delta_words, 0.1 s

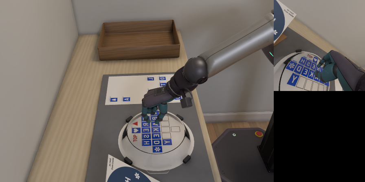R 25 644 629, -7 100 1, -99 -7 11, 4, tips 15 33 124, 16 61 125, 7 43 72, -10 40 65, -22 40 56. Base. Camera 750, -3 63 77, 100 4 0

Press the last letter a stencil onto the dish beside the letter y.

R left 30 away 56 open 1t500500500i500500500m499500502r500500501l500500501 B500500500
